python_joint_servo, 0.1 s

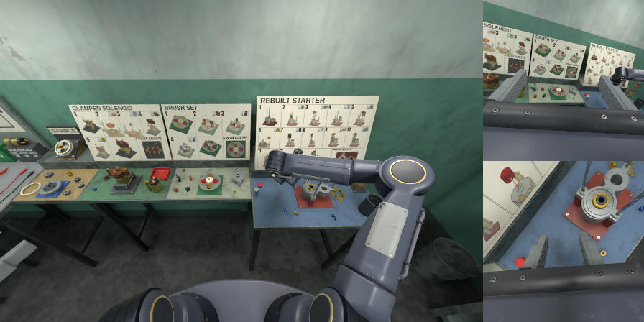R joints 25 55 56 101 80 -85 114, 545 -208 144, 38 -41 -83, -74 -67 0, 47. L joints 19 -56 -47 119 38 77 99, 160 386 454, 95 -30 -7, -28 -94 20, 110. Torso joints 535. Base. Head 0 45. Camera 52 0 749, 71 0 -71, 0 -100 0
right.servo_j([0.428, 0.968, 0.974, 1.770, 1.402, -1.482, 1.998])
right.gripper.move(0.047)
left.servo_j([0.324, -0.986, -0.812, 2.072, 0.666, 1.353, 1.728])
left.gripper.move(0.110)
torso.move(0.535)
base.move(0.000, 0.000, 0.000)
head.move(0.002, 0.786)

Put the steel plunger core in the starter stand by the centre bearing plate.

right.servo_j([0.383, 0.996, 0.987, 1.797, 1.377, -1.438, 1.920])
